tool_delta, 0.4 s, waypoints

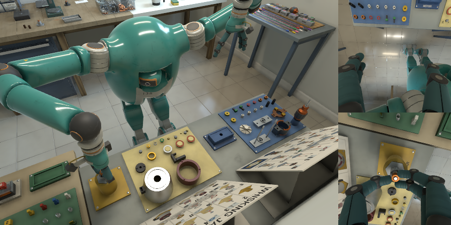R -208 606 301, -4 100 -2, -68 -1 73, 7, tips 0 -14 129, 12 13 130, -12 7 130. L 273 435 803, 0 100 0, -89 0 -46, 126, tips 0 75 145, 12 -74 147, -12 -74 147. Base. Camera 709, 1 72 69, 100 -1 0

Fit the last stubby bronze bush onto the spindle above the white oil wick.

R500500506500500500502t500498500i500502500m500502500
